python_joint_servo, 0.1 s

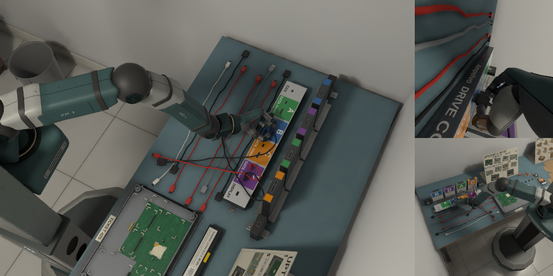R joints 54 80 77 -47 -66, 463 -595 48, -6 -85 -52, 99 -12 9, 8, tips 17 30 107, 18 62 108, 6 45 63. Torso joints 768. Base. Camera -231 -755 1431, 39 23 -89, 38 -92 -7
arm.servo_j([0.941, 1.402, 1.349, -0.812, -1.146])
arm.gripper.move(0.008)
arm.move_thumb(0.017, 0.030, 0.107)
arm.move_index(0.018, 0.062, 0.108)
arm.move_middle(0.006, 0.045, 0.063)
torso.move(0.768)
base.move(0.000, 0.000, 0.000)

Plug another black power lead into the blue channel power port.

arm.servo_j([0.940, 1.402, 1.341, -0.769, -1.183])
arm.gripper.move(0.000)
arm.move_thumb(0.022, 0.050, 0.097)
arm.move_index(0.022, 0.044, 0.098)
arm.move_middle(0.007, 0.045, 0.062)
